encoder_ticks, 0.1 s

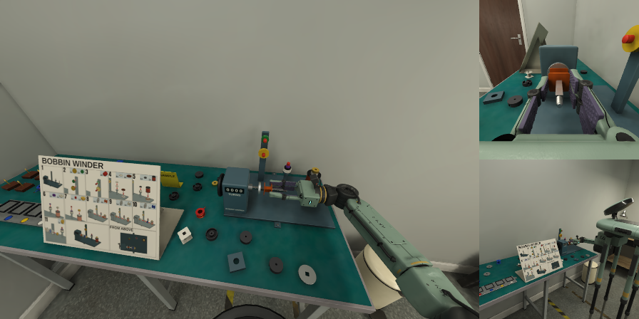R joints 81 80 -97 92 -9 77 -96, 675 -57 115, 1 100 -1, 100 -1 0, 35. Torso joints 610. Base. Camera 243 12 555, 80 11 -58, 14 -99 0
2968,2961,950,3093,1942,2929,952,35,610,0,0,2048

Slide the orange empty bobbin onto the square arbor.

2963,2955,950,3127,1934,2890,958,30,609,0,0,2048
